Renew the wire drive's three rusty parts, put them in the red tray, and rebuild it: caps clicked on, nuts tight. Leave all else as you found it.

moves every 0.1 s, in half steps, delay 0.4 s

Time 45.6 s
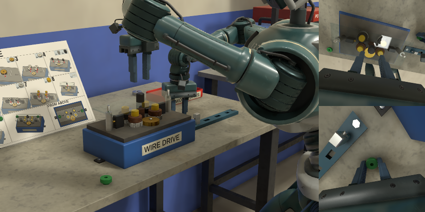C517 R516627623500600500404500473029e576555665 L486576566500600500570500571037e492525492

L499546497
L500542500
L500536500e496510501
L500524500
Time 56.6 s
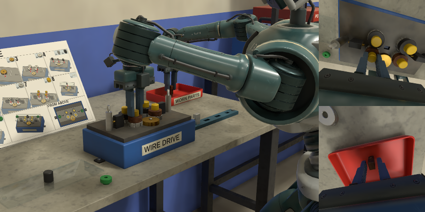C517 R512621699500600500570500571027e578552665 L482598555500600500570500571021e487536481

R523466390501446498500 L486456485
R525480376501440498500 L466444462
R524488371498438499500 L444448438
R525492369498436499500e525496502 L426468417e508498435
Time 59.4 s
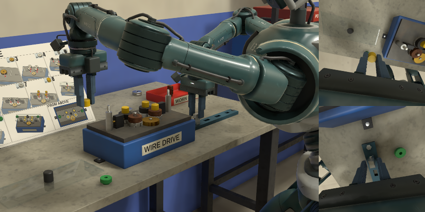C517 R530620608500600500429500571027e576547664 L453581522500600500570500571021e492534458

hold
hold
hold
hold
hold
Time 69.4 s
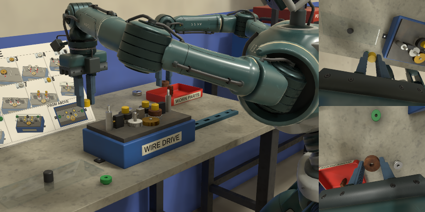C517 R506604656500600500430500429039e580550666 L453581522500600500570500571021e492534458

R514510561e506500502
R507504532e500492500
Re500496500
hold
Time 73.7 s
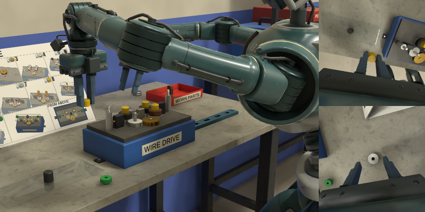C517 R472609648476594476429500571056e560555658 L453581522500600500570500571021e492534458

R497542497
R497556497
R496560499
R498554499
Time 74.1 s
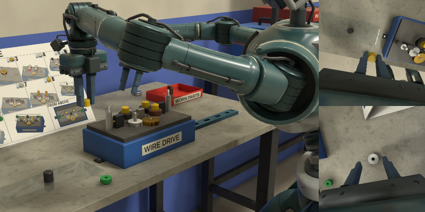C517 R471611648476594476429500571053e560556658 L453581522500600500570500571021e492534458

R500544500
R500526500
R500510500
hold
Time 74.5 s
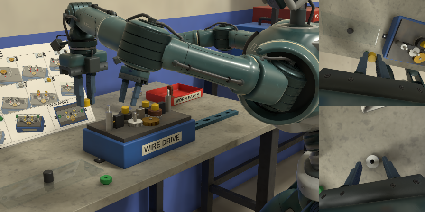C517 R471623647476594476429500571053e558561657 L453581522500600500570500571021e492534458

R500500500500500500473
hold
hold
hold
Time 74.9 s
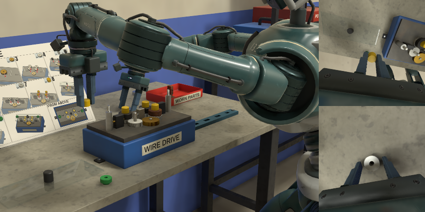C517 R471626647476594476429500571053e558562657 L453581522500600500570500571021e492534458

hold
hold
R503488478501510498500
R507472452502522494500
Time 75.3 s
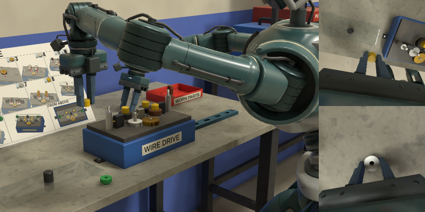C517 R471627647476594476429500571038e558562657 L453581522500600500570500571021e492534458

R509456427502534492500
R512448411501544492500e497452497
R515444402502548492500
R515444400502550492500
R513444399502550492500
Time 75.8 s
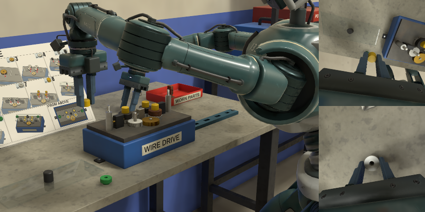C517 R472623640476595480438501578038e559558658 L453581522500600500570500571021e492534458

R513444399502550494500
R513444399501552496500
R513446399503552499500
R512450397502552501500
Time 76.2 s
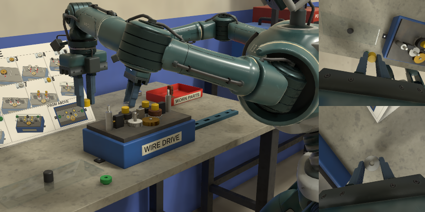C517 R474610619475596491470501595038e555547654 L453581522500600500570500571021e492534459

R513456395501554503500
R513464393503554503500
R514472391503556505500
R513480393502554507500
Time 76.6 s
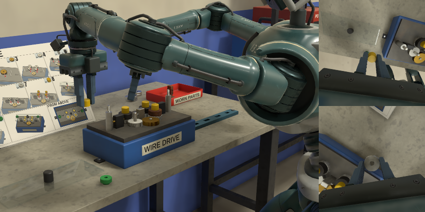C517 R477598596475597503508499600038e545537643 L453581522500600500570500571021e492534459

R511484399503550509500
R509490419503540509500
R508496444502530507500
R505500472499516504500
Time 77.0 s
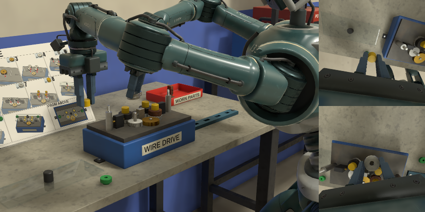C517 R480591572475596516548498588038e534529622 L453581522500600500570500571021e492534459

hold
R500498500
hold
R500502500
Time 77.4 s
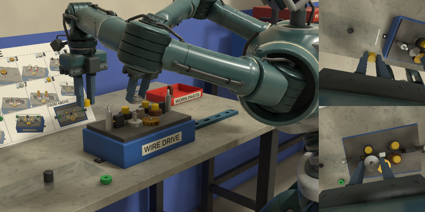C517 R482589556476594524570500571038e530526608 L453581522500600500570500571021e492534458

R498518499
R498534499
R498536499e491510495
R498528499
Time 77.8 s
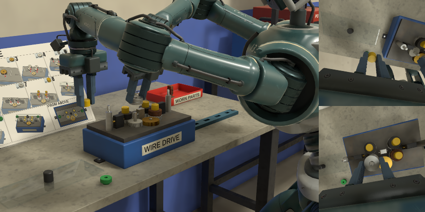C517 R482589556475594524570500571038e530526609 L453581522500600500570500571021e492534458

R500528500
R502532501
R500528500
R500522500
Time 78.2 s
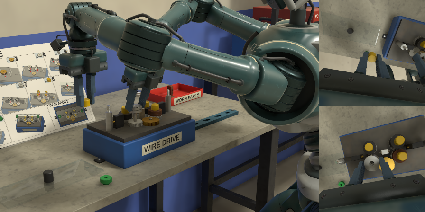C517 R481596556475594524570500571038e528529608 L453581522500600500570500571021e492534458

R500512500
hold
hold
R500500500500500500500
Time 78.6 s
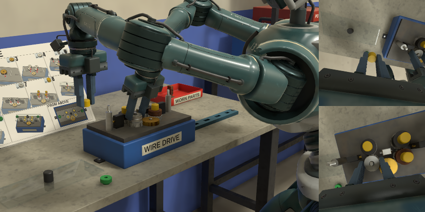C517 R481602556475594524570500571038e527531608 L453581522500600500570500571021e492534458

L500500500
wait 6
R500500500500500500510
R500500500500500500507
hold
hold
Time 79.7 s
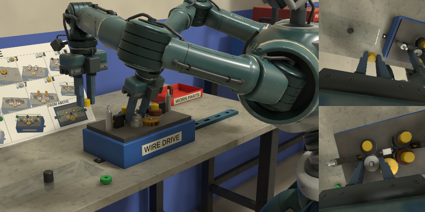C517 R481602556475594524570500571038e527531608 L453581522500600500570500571021e492534458

R500494500
R503476503499500497500
R512456510 L503500503500498500500
R533442529495500496500 L517502518500492500500
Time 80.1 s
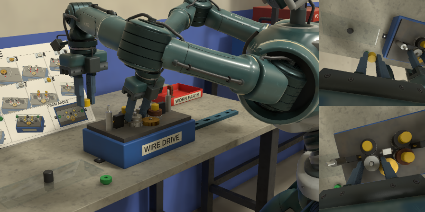C517 R481602556475594524570500571045e527531608 L453581522500600500570500571021e492534458

R556440549492500491500 L534506538500486500500
R573458567489500488500 L551508558500478500500
R583478577487500488500 L562510570500472500500
R586486580487500488500 L568512576500470500500e496484547
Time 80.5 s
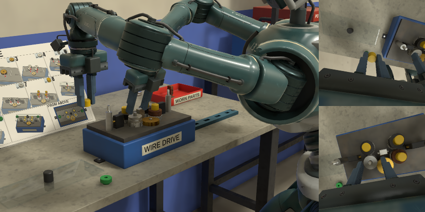C517 R485593559477595523570500571045e530527613 L455581524500600500568500573021e492534459

R588486581488500486500 L569514579500470500500e497480554
R588486579488500486500 L566516576500470500500
R586488578488500486500 L560516568502472501500
R583488577490500486500 L546514553502478501500
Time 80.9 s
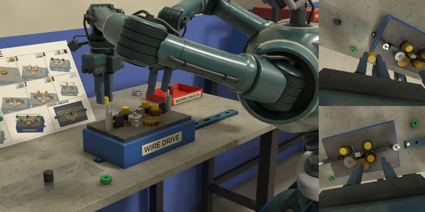C517 R502587575485598514570501571045e543525634 L467584538500600500553500585021e490532467

R576488571490500486500 L531512535500486500500
R562490556493500489500e578520544 L515506518
R543494537494500492500e557512527 L505502504
R522498517
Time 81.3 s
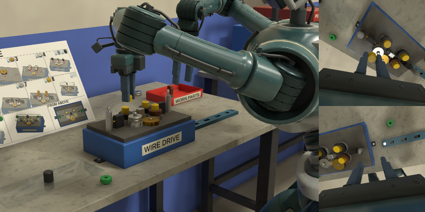C517 R520584592494600505570501571045e563530653 L480587553499600500534500594021e490529479

hold
hold
L500504500
L500526500
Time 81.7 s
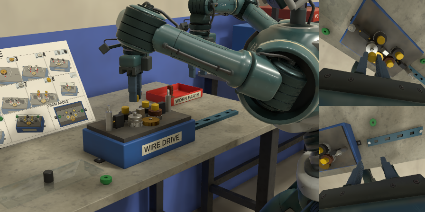C517 R530582601499600500570501571045e575533660 L482588555500600500532500595021e489529481

L500546500500504500500
L498542499501526498500e494518500
L500526500501548498500e496512499
L500516500500554500500
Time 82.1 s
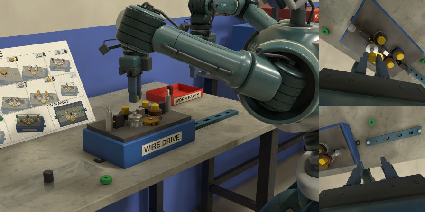C517 R530582601500600500570500571045e575533660 L482590555500600500532500595021e489531481

L500514500500552500500
L500514500500532500500
L500514500500512500500
hold
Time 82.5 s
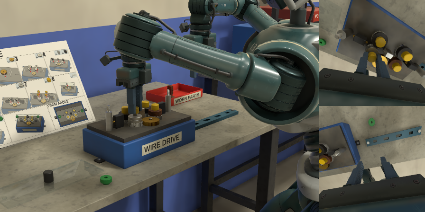C517 R530582601500600500570500571045e575533660 L482597555500600500558500581021e488534481

L500510500500500500500
L500504500
L500498500
L500496500
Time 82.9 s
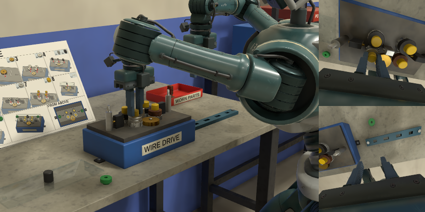C517 R530582601500600500570500571045e575533660 L482598555500600500570500571021e487536481

hold
hold
L500500500
hold
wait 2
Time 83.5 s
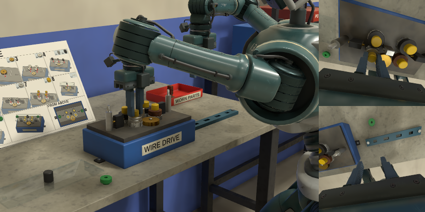C517 R530582601500600500570500571045e575533660 L482598555500600500570500572021e487536481

L500500500500500500511
hold
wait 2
L502488501
L505460504
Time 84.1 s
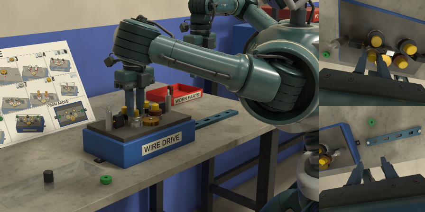C517 R530582601500600500570500571045e575533660 L482598555500600500570500572032e487536481

L517448520
L549466551
L567492568e511484571
L559514559e510492560
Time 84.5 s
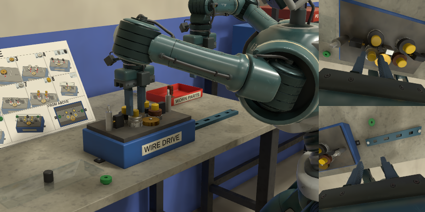C517 R530582601500600500570500571045e575533660 L483594555500600500570500572032e488534481

L537528535
L516540516
L503540503500500500477
L500522500
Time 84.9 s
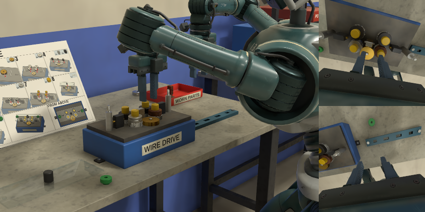C517 R530582601500600500570500571045e575534660 L494591567500600500570500572032e490531493

L500506500
hold
hold
hold
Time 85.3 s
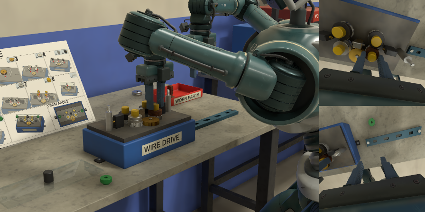C517 R530582601500600500570500571045e575534660 L496598569500600499570500572022e489534496

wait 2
L500490500
L500482500
L500472500
R497500497 L497468497
R482502484 L483452482
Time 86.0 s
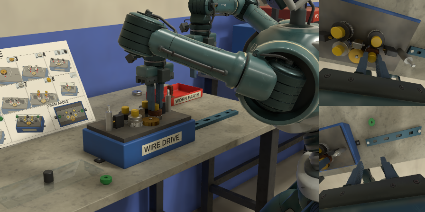C517 R530582601500600500570500571045e575534660 L496598569500600499570500572021e489534496

R464504468 L467442464
R443506448 L444456438e499486437
R428508437 L427476420e497496419
R420510428 L419488411e497508417
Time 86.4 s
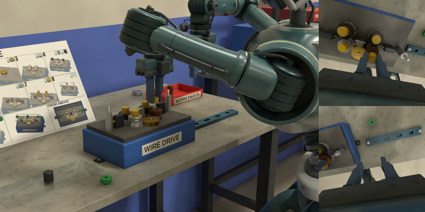C517 R528582600500600500570500571045e573533659 L495590568500600500570500571021e490531493

R417510425 L420492409e500512422
R420512428 L421492412500500500500e504512430
R426512434499502502500 L425492419e506510441
R443514448 L441494435
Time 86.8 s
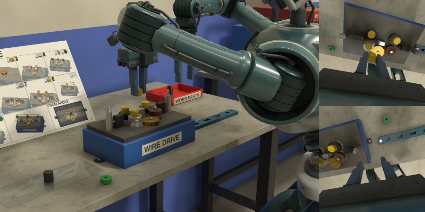C517 R514584586500600500570500571045e555530648 L480583552500600500570500571021e489530477

R458510466 L460496456
R478506483 L480498479
L494498494
hold
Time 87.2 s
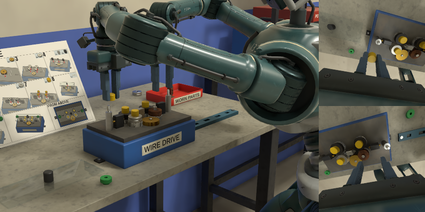C517 R498587572501600500571499571045e540530634 L465581534500600501570499571021e491533464

hold
R499522502
R499544502
R499552502
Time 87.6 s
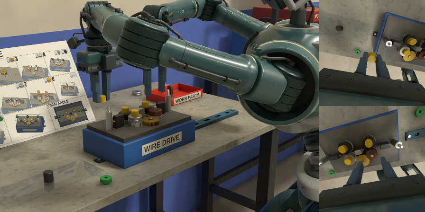C517 R496588570500600500571500571045e538530631 L462581531500600500570500571021e491533462

R500548500
R500544500
R500538500
R502524501
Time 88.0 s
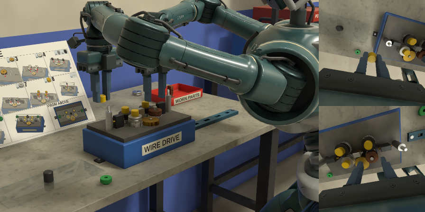C517 R495595570500600500571500571045e537534632 L462581531500600500570500571021e491533462

hold
hold
R500498500500500500481
hold
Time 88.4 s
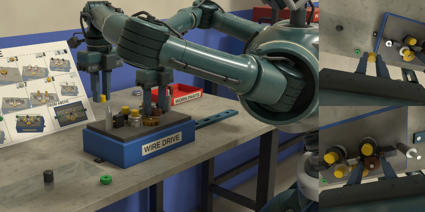C517 R496603570500600500571500571045e536537632 L462581531500600500570500571021e491533462

hold
hold
hold
hold
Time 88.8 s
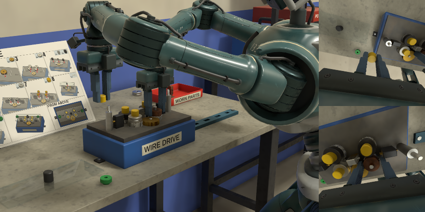C517 R496603570500600500571500571039e536537632 L462581531500600500570500571021e491533462

R500476500
R499452502
R501432509
R507424525
R516436562
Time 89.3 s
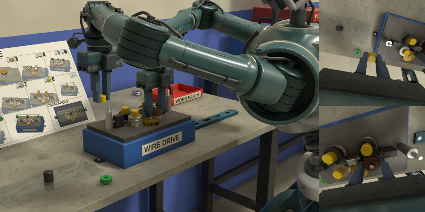C517 R496602570500600500571500571039e536537632 L462581531500600500570500571021e491533462

R525456598e567486568
R529482619
R531500621
R531516621
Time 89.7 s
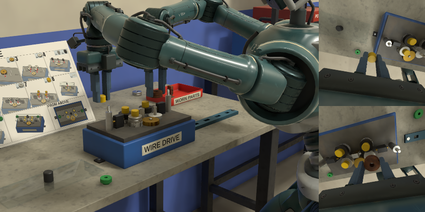C517 R497587577500600500571500571039e542531637 L462581531500600500570500571021e491533462

R529524620
R531526621
R531526619
R529528620502498501500e579530534
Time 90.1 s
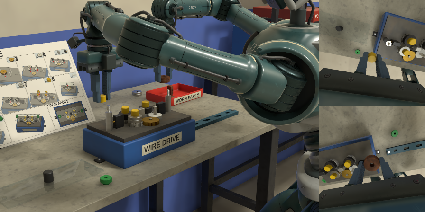C517 R504586604500600500571500571039e560534654 L462581531500600500570500571021e491533462

R528528622e576526526
R527526620e569528520 L500500500
R529526620e558530514
R529526620e551528510
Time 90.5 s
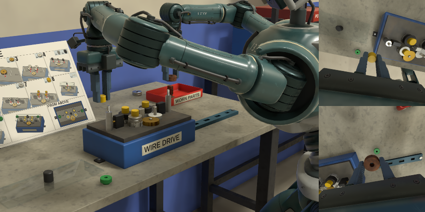C517 R511592631500600500570500571039e578542664 L462581531500600500570500571021e491533462

R529526620e546520506
R529526620499500502500e539518504
R527526620e527514502
R527526620502500501500e510508501
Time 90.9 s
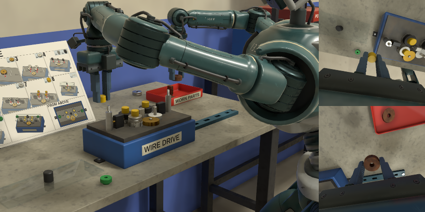C517 R517598657500600500570500571039e591548667 L462581531500600500570500571021e491533462

R525526613
R519518590
R513512563
R504506533
